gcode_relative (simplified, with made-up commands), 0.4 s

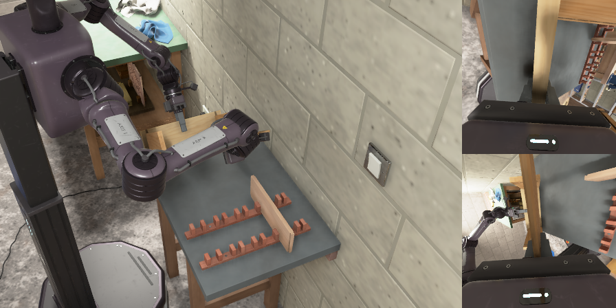R 378 -325 286, 17 74 -65, -14 -63 -76, 6. L 459 31 71, -15 -63 -77, -18 -75 64, 22. Base. Camera -290 -1264 1286, 45 59 -67, 80 -60 0

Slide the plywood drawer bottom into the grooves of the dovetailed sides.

T1 G91 G1 X0.5 Y10.9 Z-11.8 A0.9 B0.1 C-0.5 S0.3
T2 G91 G1 X0.0 Y0.0 Z0.0 A0.0 B0.0 C0.0 S0.1
